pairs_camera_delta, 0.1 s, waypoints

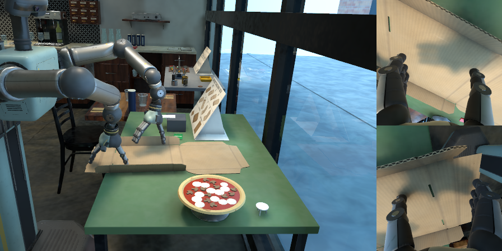R -349 154 1316, -18 86 48, -98 -18 -6, 126, tips 0 -79 144, 23 74 147, 0 74 147, -23 74 147. L -186 71 1448, -18 97 14, 86 9 50, 126, tips 0 75 145, 23 -74 147, 0 -74 147, -23 -74 147. Base. Camera 1459, 4 -93 -36

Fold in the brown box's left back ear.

R: position x=-3 y=+4 z=+2 rotation rx=-0.2 ry=-1.7 rz=+1.8 grip=-6 thumb thumb_x=+0 thumb_y=+10 thumb_z=+4 index index_x=+0 index_y=+0 index_z=+0 middle middle_x=+0 middle_y=-1 middle_z=+0 ring ring_x=+0 ring_y=-1 ring_z=+0 | L: position x=+2 y=-32 z=+8 rotation rx=-0.1 ry=-0.5 rz=+0.2 thumb thumb_x=+0 thumb_y=+1 thumb_z=+0 index index_x=+0 index_y=-1 index_z=+0 middle middle_x=+0 middle_y=+0 middle_z=+0 ring ring_x=+0 ring_y=+0 ring_z=+0 | base forward=+0 left=+1 turn_left=+0.0
